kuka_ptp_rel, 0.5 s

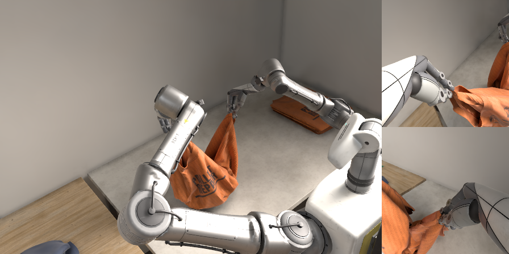R joints 63 44 -26 113 74 -84 62, 645 -76 312, -16 48 -86, 96 29 -1, 0, tips 18 50 134, 27 57 137, 4 50 134, -11 51 132. L joints 113 85 -78 121 95 -66 49, 593 233 438, 9 -8 -99, -95 29 -11, 0, tips 18 -48 133, 29 -58 137, 5 -43 130, -11 -50 131. Torso joints 646. Base. Camera -292 746 1195, 67 -44 -60, -60 -80 -8

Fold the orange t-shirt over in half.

R: PTP_REL {A1 2.34, A2 8.35, A3 4.76, A4 4.27, A5 5.74, A6 -6.95, A7 3.08}
L: PTP_REL {A1 0.97, A2 3.68, A3 1.01, A4 -0.12, A5 3.01, A6 -3.50, A7 1.97}
